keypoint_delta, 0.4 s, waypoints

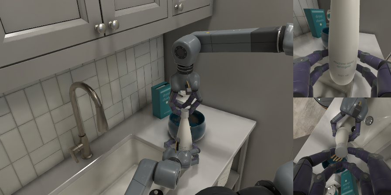R 118 503 815, -1 99 12, -100 0 -6, 25, tips 20 -23 174, 22 21 174, -22 6 175, -22 -6 175. L 116 692 787, 32 34 88, 94 0 -34, 64, tips 22 43 175, 22 -40 176, -22 -44 176, -22 46 175. Camera 1678, -3 48 88, 100 7 0

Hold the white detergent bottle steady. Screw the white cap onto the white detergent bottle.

R500504499506500501497500502t500498500i500502500m500502500r500498500 L501497499484500507511500495t500485497i499526493m498525494r498474495
